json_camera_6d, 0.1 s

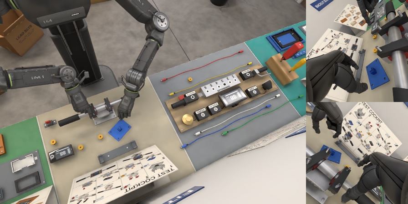R -308 37 913, -4 47 88, 49 78 -39, 54, tips 14 -7 104, 12 83 106, 5 38 53, -9 36 48, -19 35 43. L -140 60 949, -5 59 81, 45 -71 54, 26, tips 13 -12 105, 13 -64 105, 5 -36 62, -9 -34 56, -18 -32 50. Base. Camera 1015, 9 -39 -92
{"right": {"position": [-0.308, 0.037, 0.913], "rotation": [0.873, -0.413, 0.260, 0.486, 0.782, -0.390], "gripper": 0.054, "thumb": [0.014, -0.007, 0.104], "index": [0.012, 0.083, 0.106], "middle": [0.005, 0.038, 0.053], "ring": [-0.009, 0.036, 0.048], "little": [-0.019, 0.035, 0.043]}, "left": {"position": [-0.140, 0.060, 0.949], "rotation": [-0.894, -0.384, 0.231, 0.446, -0.711, 0.544], "gripper": 0.026, "thumb": [0.013, -0.012, 0.105], "index": [0.013, -0.064, 0.105], "middle": [0.005, -0.036, 0.062], "ring": [-0.009, -0.034, 0.056], "little": [-0.018, -0.032, 0.050]}, "base": [0.000, 0.000, 0.000]}

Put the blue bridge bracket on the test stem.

{"right": {"position": [-0.340, 0.043, 0.886], "rotation": [0.793, -0.539, 0.286, 0.606, 0.646, -0.463], "gripper": 0.055, "thumb": [0.013, -0.007, 0.105], "index": [0.012, 0.086, 0.105], "middle": [0.005, 0.037, 0.060], "ring": [-0.008, 0.033, 0.052], "little": [-0.019, 0.034, 0.046]}, "left": {"position": [-0.160, 0.108, 0.960], "rotation": [-0.809, -0.496, 0.313, 0.587, -0.706, 0.396], "gripper": 0.023, "thumb": [0.013, -0.015, 0.105], "index": [0.013, -0.063, 0.106], "middle": [0.005, -0.037, 0.062], "ring": [-0.009, -0.034, 0.056], "little": [-0.018, -0.032, 0.049]}, "base": [0.000, 0.000, 0.000]}
